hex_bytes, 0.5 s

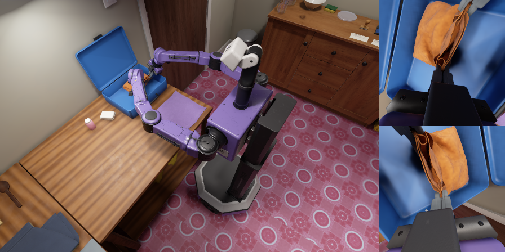R -295 1008 1095, -48 87 12, -61 -43 67, 5. L -376 1009 983, -25 87 42, 83 42 -38, 7. Base. Camera 1085, -3 83 55, 100 3 0

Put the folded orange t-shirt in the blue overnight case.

7965D8881A7E71F81FFFF77AA2288158570C7EEED5800800800
